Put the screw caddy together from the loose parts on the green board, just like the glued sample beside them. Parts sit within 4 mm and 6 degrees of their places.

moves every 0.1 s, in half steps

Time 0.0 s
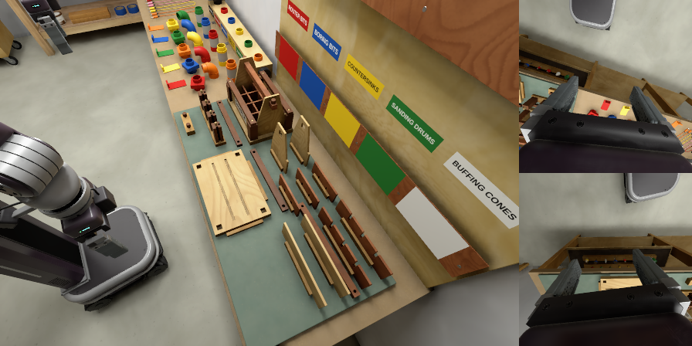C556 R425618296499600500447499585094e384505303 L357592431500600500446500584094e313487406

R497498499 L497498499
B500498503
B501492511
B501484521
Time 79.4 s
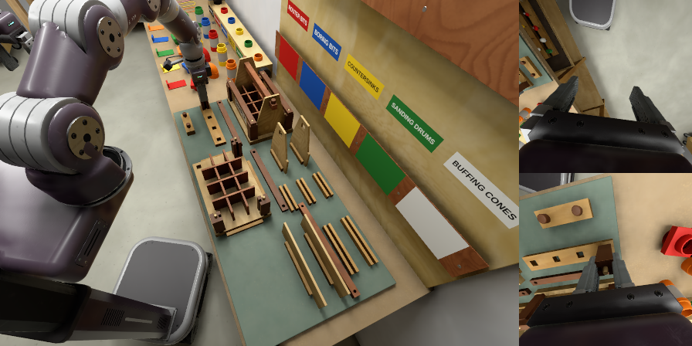C556 R448647437500600499463501593027e440544386 L348592400500600500401500513094e339487351

R499476498
R500456496
R501444486
R499444472
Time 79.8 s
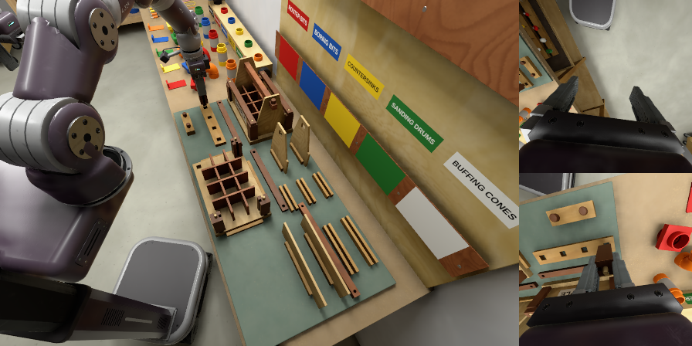C556 R448638435500600499463501593027e440537384 L348592400500600500401500513094e339487351

R500462446500500500500
R504480422
R504492404
R504496395
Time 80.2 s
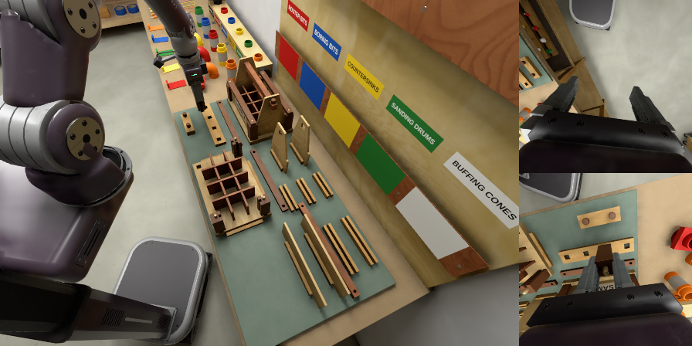C556 R449634418500600500463500593027e440524377 L348592400500600500401500513094e339487351

R504498392
R506498391498498501500
R506496391
R504496392
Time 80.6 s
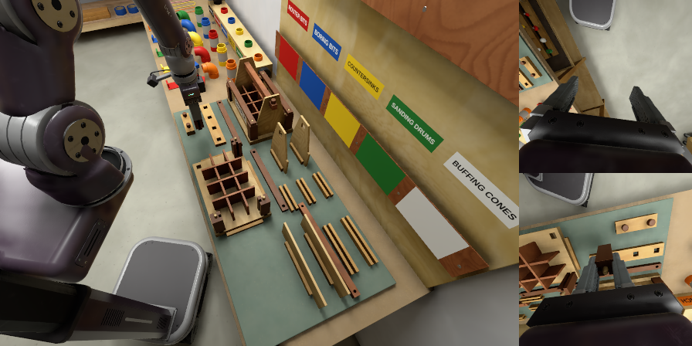C556 R450634396500600500462500593027e443514368 L348592400500600500401500513094e339487351

R504498392
R504498392
R505498394
R503502402
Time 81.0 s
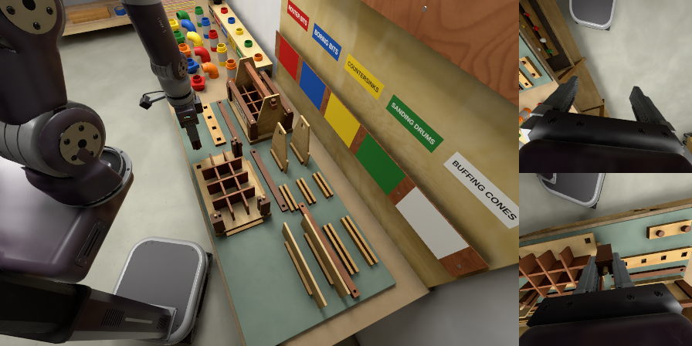C556 R451634374499600500462500593027e445509359 L348592400500600500401500513094e339487351

R502514423
R503528447499498498500e521520508
R501528471e518524522 Le500498504
R500520488500500500500e513518520
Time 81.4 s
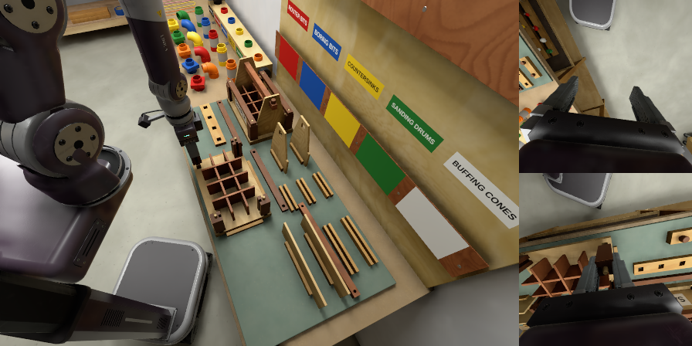C556 R452639364500600499461500592027e449511359 L348593400500600500401500513094e339487352

R498512497e507512515 Le500502500
Re505506511 Le499502498
R499500498
hold
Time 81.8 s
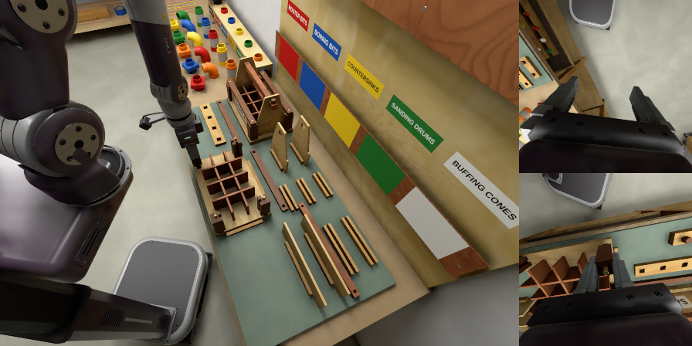C556 R452640364500600500462500592027e450513361 L348592400500600500401500513094e339487351

hold
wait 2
R498504497
R500510496
R501510497
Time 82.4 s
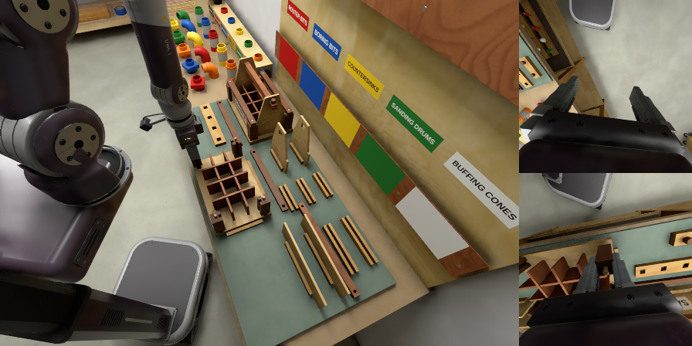C556 R452641364500600500462500592027e451514362 L348592400500600500401500513094e339487351

R499508498
R499508498
R499508498
R499508498
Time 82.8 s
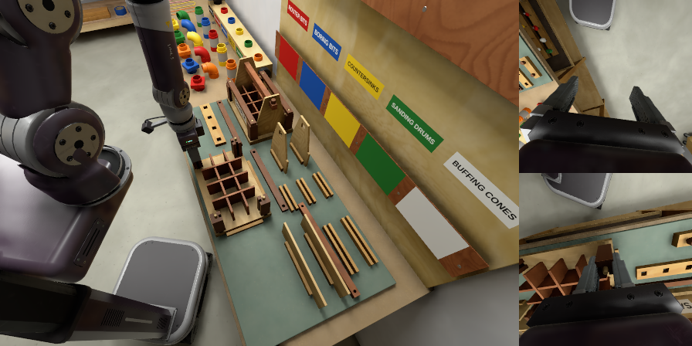C556 R452643364500600500462500592027e451516363 L348592400500600500401500513094e339487351

R499510498
R499512498
R499510498
hold
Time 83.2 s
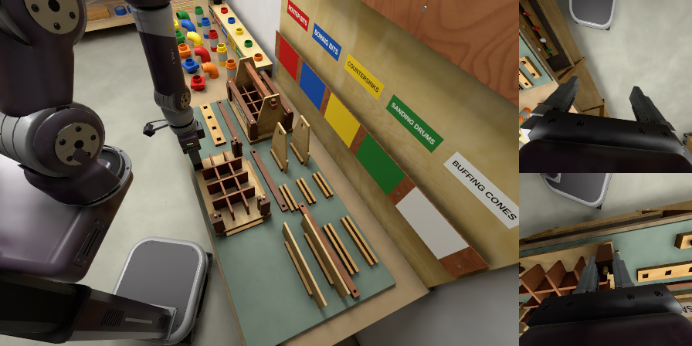C556 R452646364500600500462500592027e452519365 L348592400500600500401500513094e339487351

R499500498
hold
hold
R499500498500500500515
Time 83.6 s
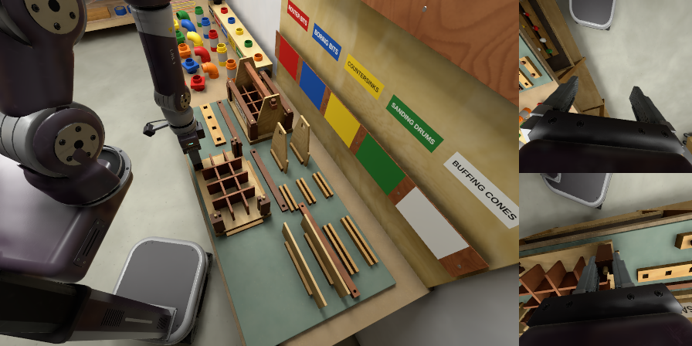C556 R452646364500600499462501592028e452519365 L348592400500600500401500513094e339487351

hold
hold
hold
R499486498
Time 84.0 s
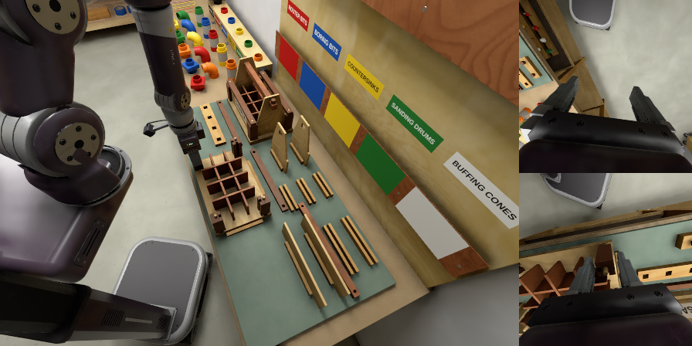C556 R452646364500600499462501592042e452519365 L348592400500600500401500513094e339487351

R499462498
R501444495
R507436489500504500500
R520448476500512500500
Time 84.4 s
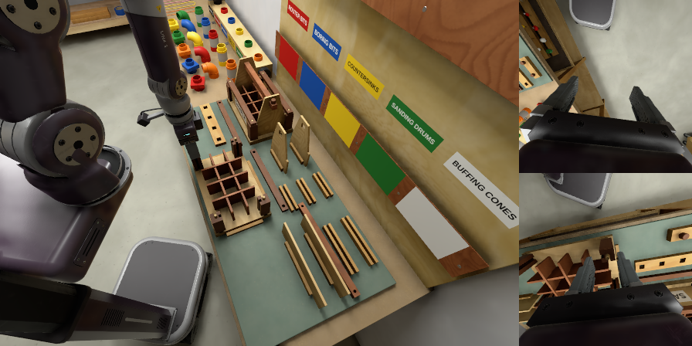C556 R453634363500600500464500593042e450509358 L348592400500600500401500513094e339487351

R538472458500522500500
R556492438498532501500
R571502424498540501500
R576506414498546501497
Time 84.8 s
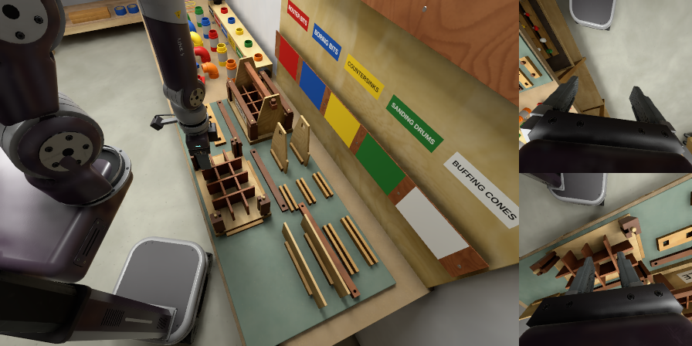C556 R466633350499600499488501599041e460505348 L348592400500600500401500513094e339487351

R577506411500546500500
R575506412500546500500
R574506415500546500500
R578506417499546498500
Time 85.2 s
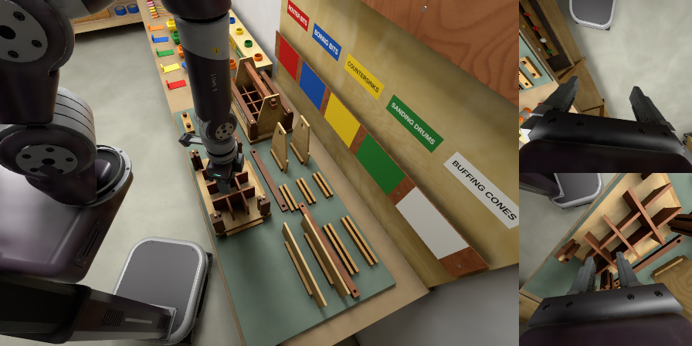C556 R482634331498600500521500598039e476507331 L348592400500600500401500513094e339487351

R580504416497546499500
R582502415500546500497
R582500415500546500500
R579502414499546498500
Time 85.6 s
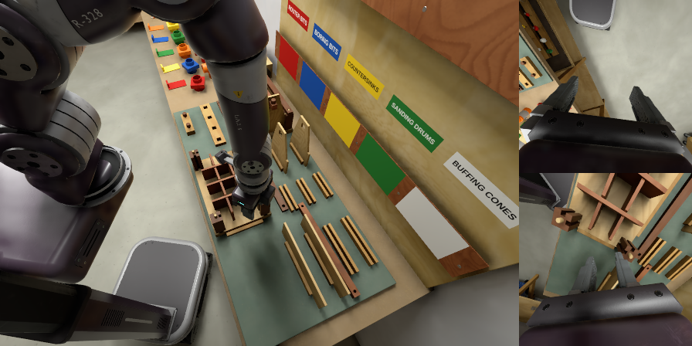C556 R499635314498600501553501585036e484510315 L348592400500600500401500513094e339487351

R577504411497546499500
R578506413499546498500
R578506413500546500500
R577504415500546500500
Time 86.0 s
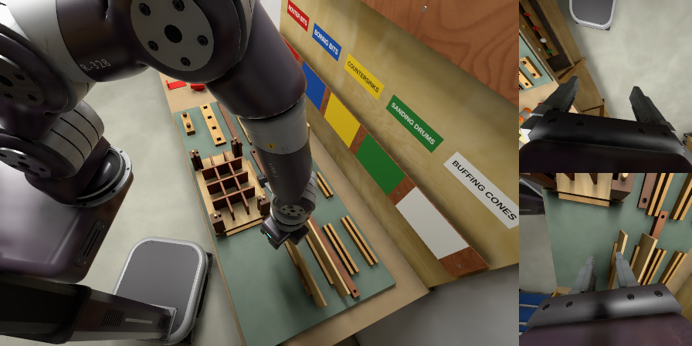C556 R516637296497600502578501563036e489515301 L348592400500600500401500513094e339487351

R575504416500546500500
R566508427501540497500
R552516443501530497500
R534520463499520498500
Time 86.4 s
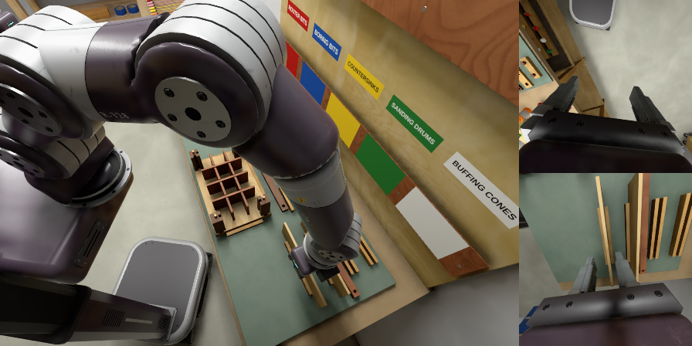C556 R529640282498600504591500541036e493522291 L348592400500600500401500513094e339487351

R516518483
R504510495499504498500
hold
hold
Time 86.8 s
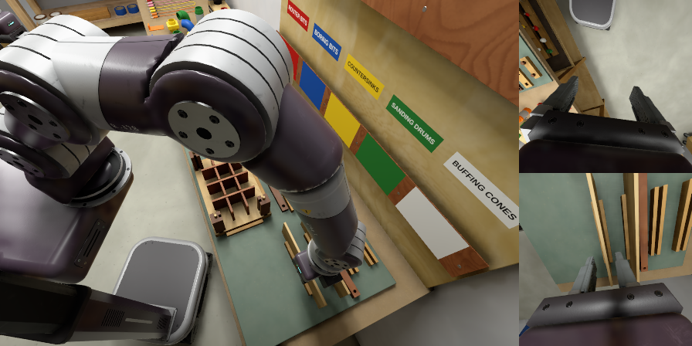C556 R530642281498600503593500538036e495526290 L348592400500600500401500513094e339487351

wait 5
R498498501
hold
R498498501
hold
hold
R498510501
